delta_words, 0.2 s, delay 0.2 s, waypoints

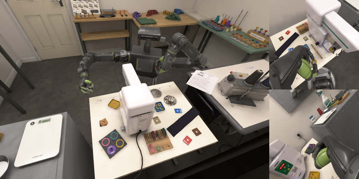R -251 608 537, 84 17 -52, -52 0 -85, 0, tips 21 44 80, 17 48 125, 6 44 74, -10 40 66, -22 39 60. L 165 500 662, -47 79 39, -3 -46 89, 7, tips 18 -31 107, 18 -62 108, 6 -43 70, -10 -41 62, -21 -39 57. Base. Camera 1515, 3 73 68, 100 -4 0

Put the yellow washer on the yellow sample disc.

R left 1 away 1 tipaway 1 cw 1t500500500i500500500m500500501r500500500l500500500 L left 1 away 1 tipnear 1 close 1t500499498i500501500m500500501r500501500l500500500 B448447616
